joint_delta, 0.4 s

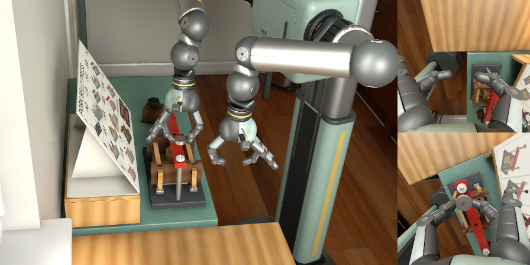R joints 116 -6 -114 90 -54 20 -138, 490 142 218, 7 15 -99, 85 -52 -2, 26, tips 0 -22 144, 23 84 143, 0 21 146, -23 87 141. L joints 129 60 -127 129 -77 13 -47, 413 307 222, 0 0 -100, 93 -36 0, 41, tips 0 30 129, 23 -102 129, 0 -29 131, -23 -100 131. Torso joints 766. Base. Camera 1033 1304 1078, -38 -74 -55, -91 42 6

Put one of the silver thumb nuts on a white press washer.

R483469485458518497465485t500507498i500505496m500488496r500502499 L500500500500500500501501t500500500i500500500m500500500r500497497 B500500500
